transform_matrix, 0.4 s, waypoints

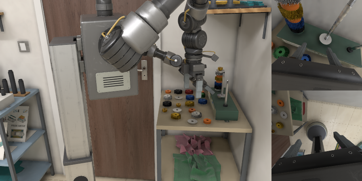R 376 -88 298, 0 0 -100, 0 -100 0, 110. L 699 353 102, 73 -14 -67, -19 -98 0, 69. Base. Camera -36 -998 670, 18 92 -35, 98 -20 -4
right matrix: 1.000 0.000 -0.001 0.376 0.000 -1.000 0.000 -0.088 -0.001 0.000 -1.000 0.298; gripper: 0.110
left matrix: 0.658 -0.189 0.729 0.699 -0.125 -0.982 -0.142 0.353 0.743 0.002 -0.669 0.102; gripper: 0.069
base: 0.000 0.000 0.000

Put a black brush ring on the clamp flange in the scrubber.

right matrix: 1.000 0.000 0.000 0.377 0.000 -1.000 0.000 -0.088 0.000 0.000 -1.000 0.298
left matrix: 0.654 0.222 0.723 0.625 0.150 -0.975 0.164 0.493 0.742 0.001 -0.671 0.111
